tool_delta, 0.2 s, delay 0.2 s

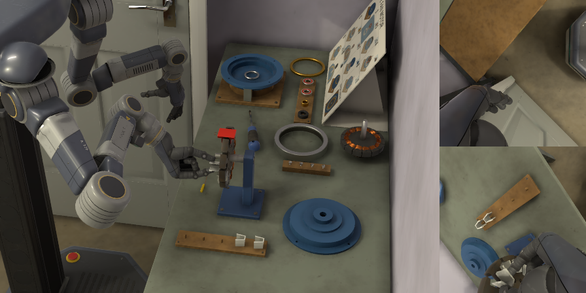R -28 1120 1372, 100 9 -1, -9 96 -25, 6, tips 16 31 125, 16 59 126, 7 45 63, -10 43 56, -22 41 51. L -204 1340 1937, -67 68 31, -68 -73 12, 96, tips 15 12 123, 21 -106 124, 4 -106 125, -12 -107 122, -28 -104 102. Base. Camera 2082, 0 61 79, 100 0 0

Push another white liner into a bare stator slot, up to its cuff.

R500500505499498499494t500510498i502491497m500500500r500500500l500500500 L500500500 B500500500
